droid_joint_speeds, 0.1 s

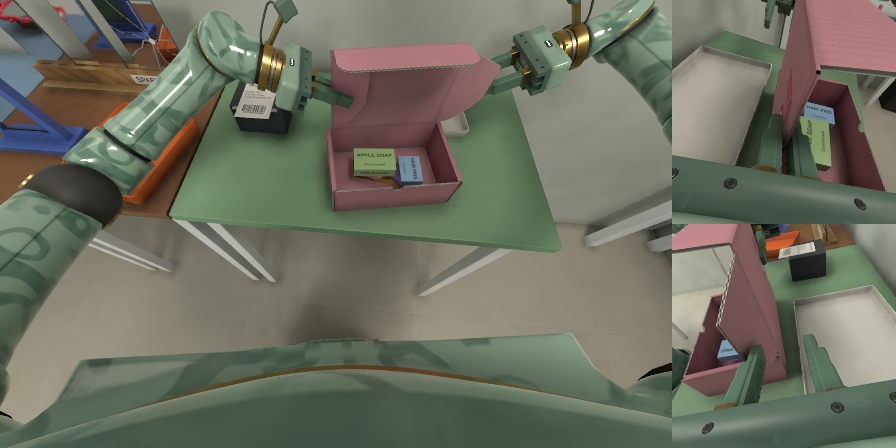R joints 85 46 -66 47 -76 110 -128, 624 -294 148, 0 92 -40, 100 0 0, 40. L joints 73 21 -54 79 -94 70 -73, 594 -40 147, 0 -91 -41, -100 1 0, 6. Torso joints 202. Base. Camera 191 -3 452, 43 -2 -90, -5 -100 0

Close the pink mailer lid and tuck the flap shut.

[-0.28, 0.31, 0.19, 0.81, 0.21, -0.50, 0.50, 0.49, 0.00, 0.00, 0.00, -0.01, 0.01, 0.01, -0.02, 1.00, 0.000, 0.000, 0.000, 0.00]
